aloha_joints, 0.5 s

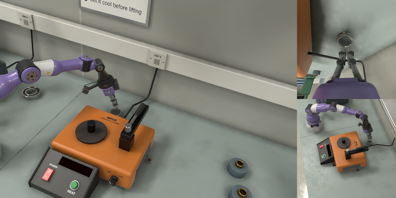R joints -14 63 41 17 57 12, 522 77 60, 33 -9 -94, 24 97 0, 2. Camera 228 -718 777, 39 68 -62, 91 -40 12
[-0.241, 1.095, 0.722, 0.302, 0.992, 0.206, 0.03]

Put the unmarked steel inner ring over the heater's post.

[-0.241, 1.094, 0.723, 0.302, 0.992, 0.206, 0.90]
